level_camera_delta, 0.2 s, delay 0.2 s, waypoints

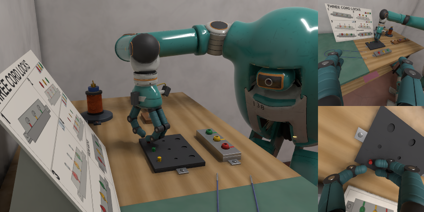R -36 313 749, 0 100 0, 73 0 -68, 16, tips 0 -17 130, 12 16 131, -12 16 130. L 383 122 549, -91 33 26, 24 -8 97, 126, tips 0 75 145, 12 -74 147, -12 -74 147. Base. Camera 338, 0 29 96, 100 2 0

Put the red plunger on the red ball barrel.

R500514500501500500501t500500500i500500501m500499499 L500500500 B500500500
